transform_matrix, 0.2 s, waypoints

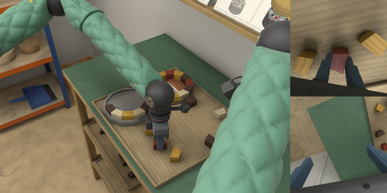R 835 -344 337, 0 0 -100, 0 100 0, 110. L 751 -46 33, 0 0 -100, -37 -93 0, 27. Camera 451 -649 823, 29 70 -66, 91 -42 -4
right matrix: -1.000 0.000 -0.002 0.835 0.000 1.000 0.000 -0.344 0.002 0.000 -1.000 0.337; gripper: 0.110
left matrix: 0.930 -0.367 -0.001 0.751 -0.367 -0.930 0.003 -0.046 -0.002 -0.003 -1.000 0.033; gripper: 0.027

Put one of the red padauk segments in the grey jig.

right matrix: -1.000 -0.001 0.000 0.835 -0.001 1.000 -0.001 -0.344 0.000 -0.001 -1.000 0.337
left matrix: 0.932 -0.363 0.001 0.752 -0.363 -0.932 0.000 -0.045 0.001 0.000 -1.000 0.050; gripper: 0.000
